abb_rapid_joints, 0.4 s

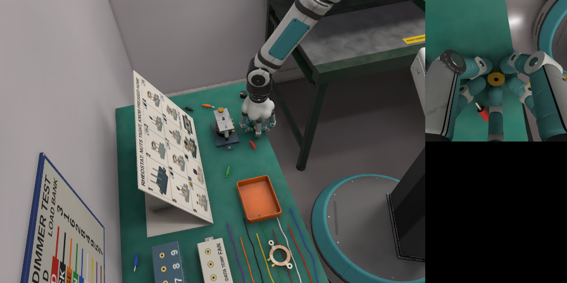R joints 3 52 99 -1 28 -137, 590 -29 14, 0 -1 -100, -71 71 -1, 26, tips 0 -22 146, 21 -7 146, 13 17 145, -13 16 145, -20 -7 145. Torso joints 753. Camera 555 717 884, 16 -60 -78, -98 -17 -7
MoveAbsJ [3.0,52.4,99.5,-1.2,27.8,-136.8], vmax, fine, tool0;
g_MoveTo 26.3;
Set_thumb [0.0,-21.7,145.7];
Set_index [20.7,-6.9,145.7];
Set_middle [12.5,17.2,145.5];
Set_ring [-12.6,16.1,145.4];
Set_little [-20.0,-7.2,145.5];
Set_torso [753.3];

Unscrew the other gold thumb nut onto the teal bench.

MoveAbsJ [3.2,45.5,102.2,-0.3,31.9,-132.3], vmax, fine, tool0;
g_MoveTo 16.0;
Set_thumb [0.0,-16.5,143.0];
Set_index [12.8,-4.2,141.0];
Set_middle [7.9,10.0,141.3];
Set_ring [-6.8,10.0,141.1];
Set_little [-11.6,-3.6,141.2];
